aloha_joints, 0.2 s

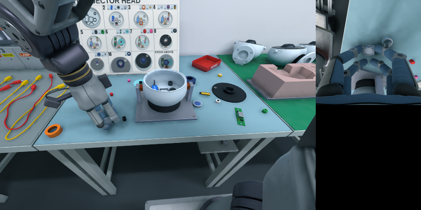R joints -54 8 114 -10 63 33, 581 314 778, 8 -16 -98, 90 44 0, 25, tips 18 -20 147, 18 21 146, -18 11 143, -18 -10 143. Torso joints 95. Base. Head -4 43. Camera 317 184 1071, 73 -5 -68, -7 -100 0
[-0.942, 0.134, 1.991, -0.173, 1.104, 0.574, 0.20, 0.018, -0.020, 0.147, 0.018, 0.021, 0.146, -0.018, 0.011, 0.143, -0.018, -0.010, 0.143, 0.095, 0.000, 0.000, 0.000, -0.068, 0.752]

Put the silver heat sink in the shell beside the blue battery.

[-0.942, 0.124, 1.977, -0.171, 1.129, 0.568, 0.08, 0.018, -0.013, 0.144, 0.018, 0.009, 0.143, -0.018, 0.011, 0.143, -0.018, -0.009, 0.143, 0.095, 0.000, 0.000, 0.000, -0.070, 0.752]
